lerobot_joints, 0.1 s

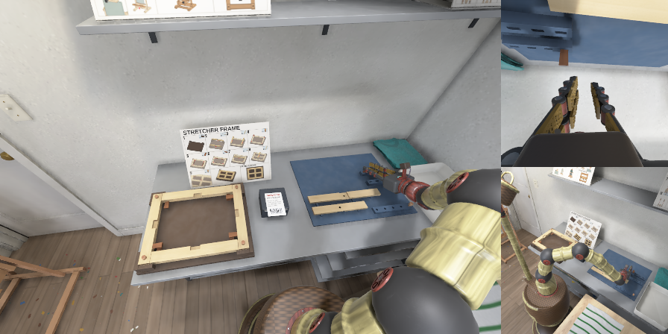R joints 49 19 43 79 93 53 40, 657 -389 917, 88 20 -44, -25 97 -6, 23. Torso joints 123. Base. Camera 55 186 1613, 66 0 -75, -1 -100 0
{"j1.pos": 49.3, "j2.pos": 19.0, "j3.pos": 42.7, "j4.pos": 78.9, "j5.pos": 93.5, "j6.pos": 53.0, "j7.pos": 40.5, "grip.pos": 17, "t1.pos": 122.7, "forward.pos": 0.0, "left.pos": 0.0, "turn_left.pos": 0.0}

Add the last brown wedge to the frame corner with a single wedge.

{"j1.pos": 50.2, "j2.pos": 24.8, "j3.pos": 43.6, "j4.pos": 74.2, "j5.pos": 101.0, "j6.pos": 53.1, "j7.pos": 39.9, "grip.pos": 17, "t1.pos": 122.7, "forward.pos": 0.0, "left.pos": 0.1, "turn_left.pos": 0.0}
